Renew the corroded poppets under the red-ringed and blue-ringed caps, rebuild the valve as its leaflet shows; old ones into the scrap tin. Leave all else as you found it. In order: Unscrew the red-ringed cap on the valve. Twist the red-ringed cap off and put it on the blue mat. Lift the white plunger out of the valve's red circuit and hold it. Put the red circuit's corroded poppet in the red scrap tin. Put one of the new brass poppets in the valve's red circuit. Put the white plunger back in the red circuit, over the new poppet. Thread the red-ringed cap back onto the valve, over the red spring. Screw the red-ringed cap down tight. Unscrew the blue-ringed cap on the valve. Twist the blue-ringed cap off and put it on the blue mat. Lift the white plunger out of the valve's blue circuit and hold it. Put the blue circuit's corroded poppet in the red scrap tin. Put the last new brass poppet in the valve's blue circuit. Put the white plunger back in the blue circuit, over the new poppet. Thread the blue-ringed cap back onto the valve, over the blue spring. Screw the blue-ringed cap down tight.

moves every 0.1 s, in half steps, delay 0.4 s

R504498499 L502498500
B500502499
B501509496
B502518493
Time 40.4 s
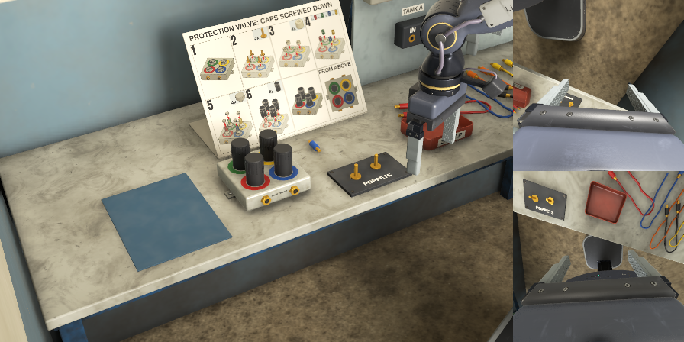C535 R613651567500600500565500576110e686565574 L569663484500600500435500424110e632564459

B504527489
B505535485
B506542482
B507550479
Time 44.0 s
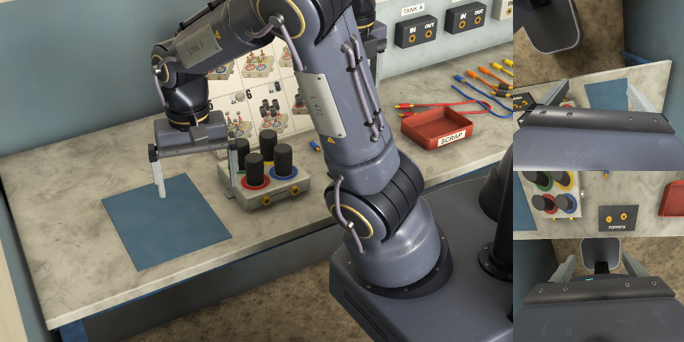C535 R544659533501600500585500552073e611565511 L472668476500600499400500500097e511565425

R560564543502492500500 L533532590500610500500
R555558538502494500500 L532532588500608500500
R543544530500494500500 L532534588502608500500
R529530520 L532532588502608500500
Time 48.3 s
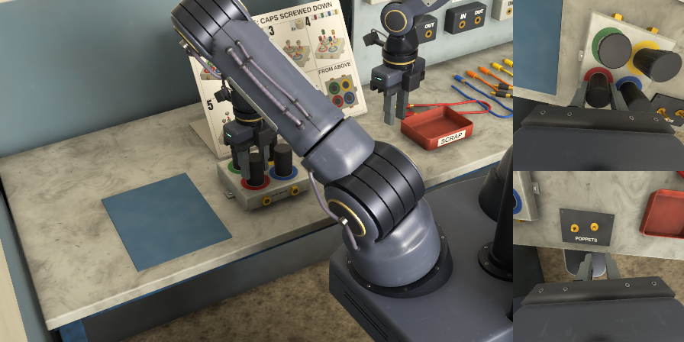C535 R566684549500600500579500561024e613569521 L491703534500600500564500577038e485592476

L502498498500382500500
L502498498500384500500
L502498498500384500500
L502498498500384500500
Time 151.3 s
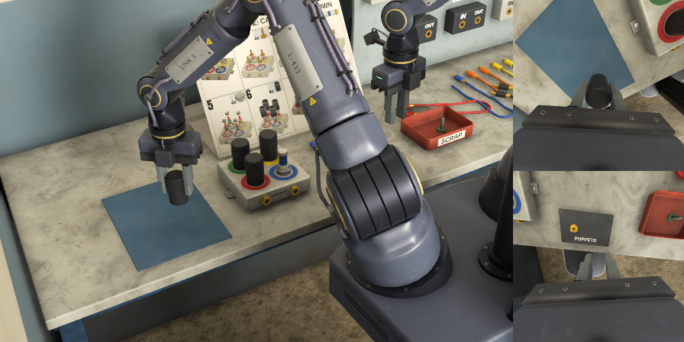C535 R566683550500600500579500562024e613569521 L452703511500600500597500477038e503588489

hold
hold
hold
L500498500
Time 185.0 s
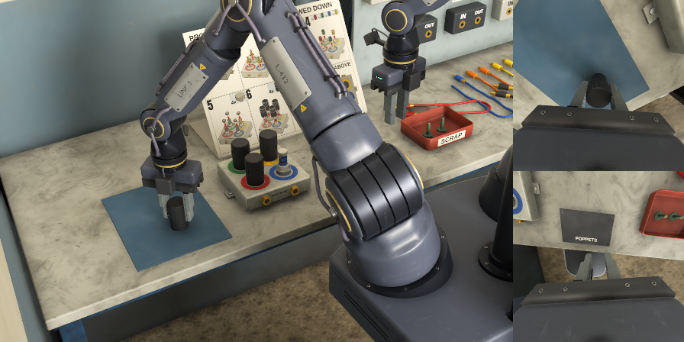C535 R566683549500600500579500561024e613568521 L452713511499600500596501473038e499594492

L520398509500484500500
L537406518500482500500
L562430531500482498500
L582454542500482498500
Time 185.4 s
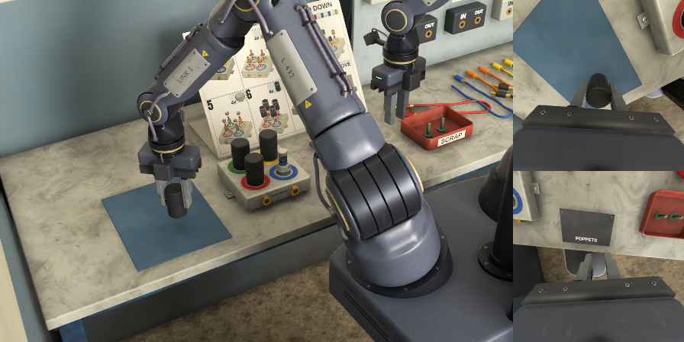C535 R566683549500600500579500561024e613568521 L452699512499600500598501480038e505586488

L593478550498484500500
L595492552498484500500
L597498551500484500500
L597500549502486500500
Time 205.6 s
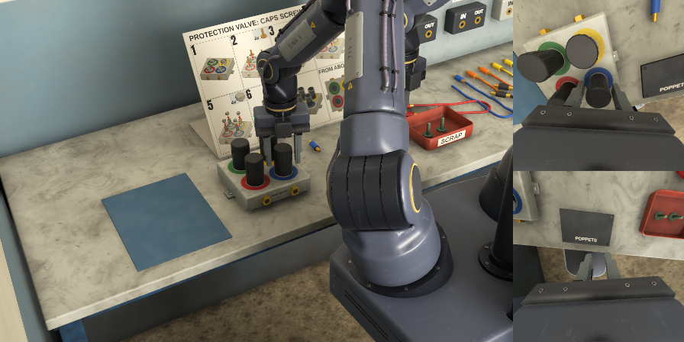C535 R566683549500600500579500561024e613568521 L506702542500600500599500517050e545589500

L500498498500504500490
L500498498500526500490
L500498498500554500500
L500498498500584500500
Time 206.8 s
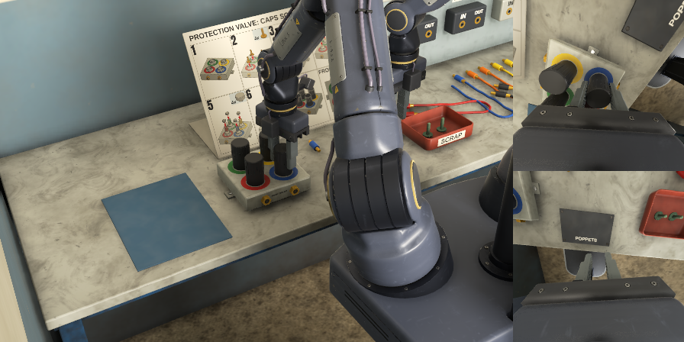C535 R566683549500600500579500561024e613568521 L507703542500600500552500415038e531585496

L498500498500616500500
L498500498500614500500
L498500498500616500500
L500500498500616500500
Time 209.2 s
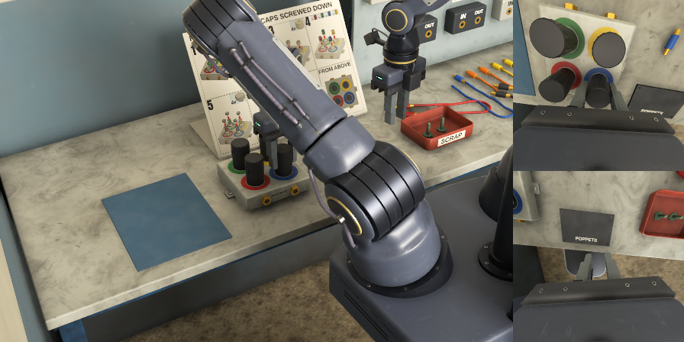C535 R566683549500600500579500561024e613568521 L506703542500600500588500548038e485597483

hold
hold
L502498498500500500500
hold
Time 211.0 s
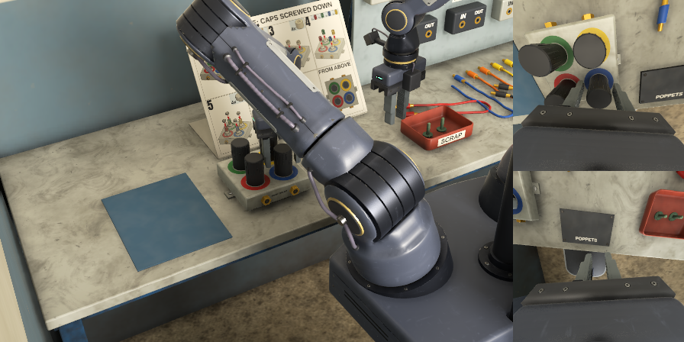C535 R566683549500600500579500561024e613568521 L506703542500600500598500522054e483599482

R500500500500500500540 L482424460498452500540
R500498498502500500540 L471446436498452500540
R502498498502500500540 L461462419500452500540
R502498498500500500532 L457472408500452500539
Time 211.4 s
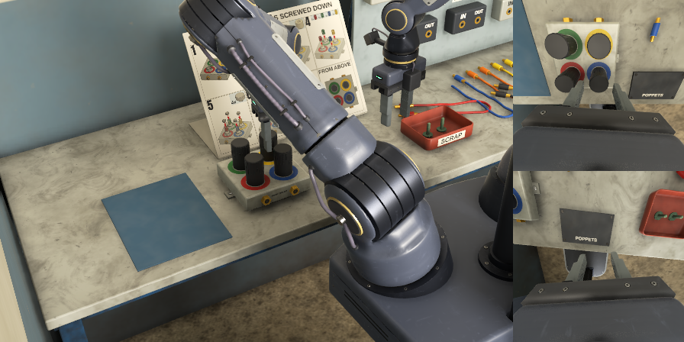C535 R566683549500600500579500561061e613568521 L506687540500600501589500545054e486589474

L454474404500452500500
L457476410498454500500
L457476412498456498500
L468480426500464498500
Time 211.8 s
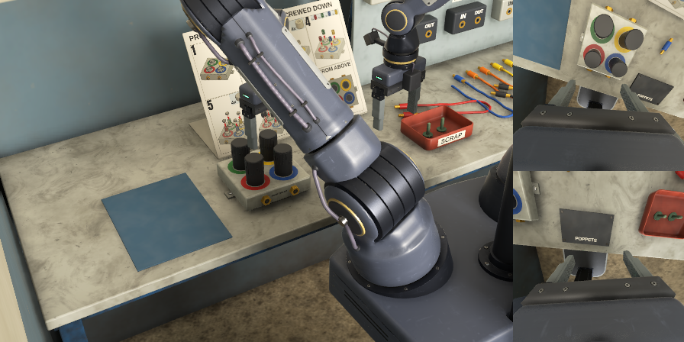C535 R566683549500600500579500561099e613568520 L499678527500600501571500570093e488581463

L477486447500474500500
L487492472498486502500
hold
L502498498500500500500
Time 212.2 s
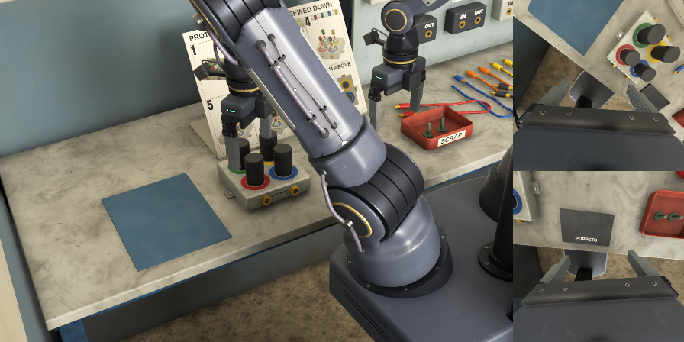C535 R566683549500600500579500561110e613568521 L490674509500600500544500590110e493573444

hold
hold
hold
hold
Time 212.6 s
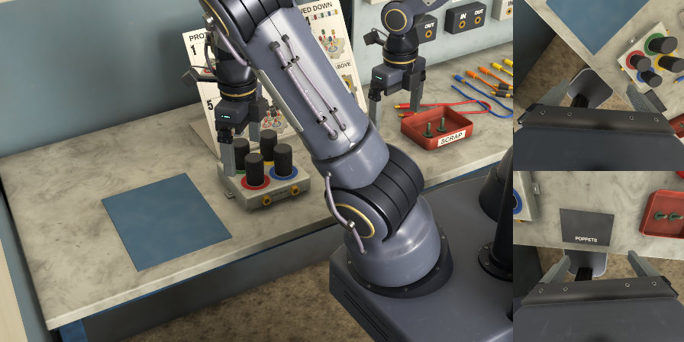C535 R566683549500600500579500561110e613568521 L488672503500600500536500593110e497571438

R504500499 L502500502
hold
L502498500
hold
hold
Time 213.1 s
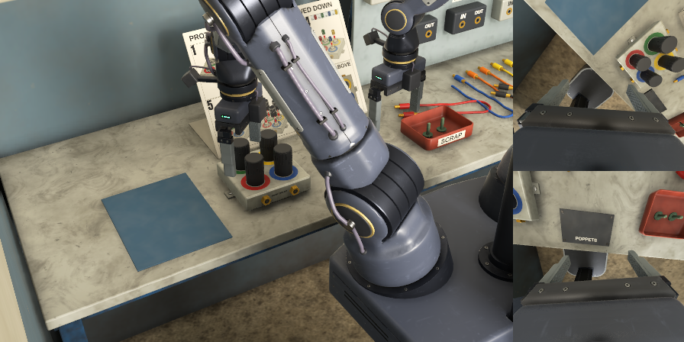C535 R566683549500600500579500561110e613568521 L488672504500600500536500593110e497571438

hold
hold
hold
hold
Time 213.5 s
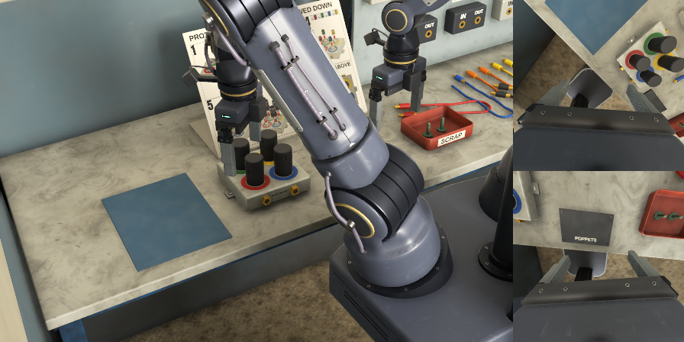C535 R566683549500600500579500561110e613568521 L488672504500600500536500593110e497571438

hold
hold
hold
hold
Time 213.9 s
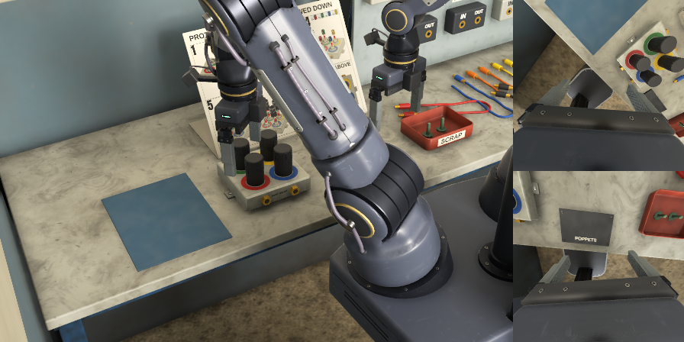C535 R566683549500600500579500561110e613568521 L488672504500600500536500593110e497571438

hold
hold
hold
hold
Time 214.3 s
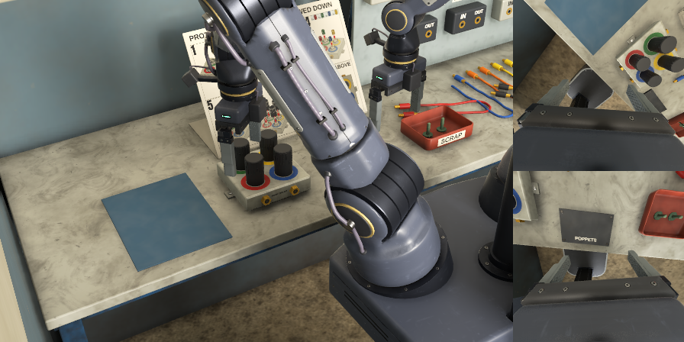C535 R566683549500600500579500561110e613568521 L488672504500600500536500593110e497571438

done
